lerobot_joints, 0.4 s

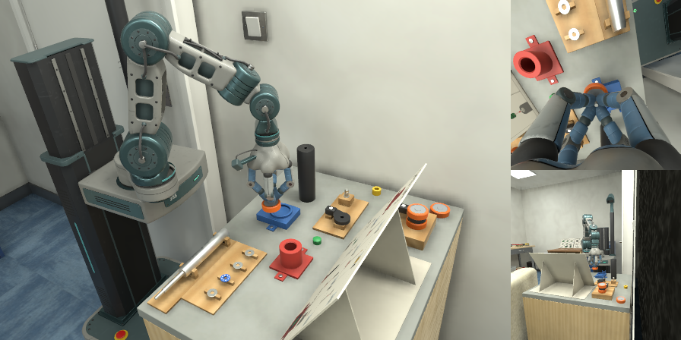R joints 32 -63 5 128 1 47 -82, 454 58 107, 0 -1 -100, -38 93 -1, 2, tips 0 -12 155, 14 0 155, 0 8 153, -8 0 153. Torso joints 508. Base. Camera 916 -740 744, -46 72 -52, 87 49 -9
{"j1.pos": 32.2, "j2.pos": -62.8, "j3.pos": 5.1, "j4.pos": 127.9, "j5.pos": 0.6, "j6.pos": 47.0, "j7.pos": -82.1, "grip.pos": 1, "thumb_x.pos": 0.0, "thumb_y.pos": -12.5, "thumb_z.pos": 154.7, "index_x.pos": 13.7, "index_y.pos": 0.0, "index_z.pos": 155.3, "middle_x.pos": 0.0, "middle_y.pos": 8.2, "middle_z.pos": 152.5, "ring_x.pos": -8.3, "ring_y.pos": 0.0, "ring_z.pos": 152.7, "t1.pos": 507.6, "forward.pos": 0.0, "left.pos": 0.0, "turn_left.pos": 0.0}

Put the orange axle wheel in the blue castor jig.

{"j1.pos": 26.8, "j2.pos": -63.1, "j3.pos": 11.2, "j4.pos": 126.2, "j5.pos": -0.2, "j6.pos": 42.2, "j7.pos": -79.1, "grip.pos": 0, "thumb_x.pos": 0.0, "thumb_y.pos": 2.5, "thumb_z.pos": 146.7, "index_x.pos": -12.3, "index_y.pos": 0.0, "index_z.pos": 138.3, "middle_x.pos": 0.0, "middle_y.pos": -11.7, "middle_z.pos": 139.5, "ring_x.pos": 11.6, "ring_y.pos": 0.0, "ring_z.pos": 139.8, "t1.pos": 507.7, "forward.pos": 0.2, "left.pos": 0.0, "turn_left.pos": 0.0}
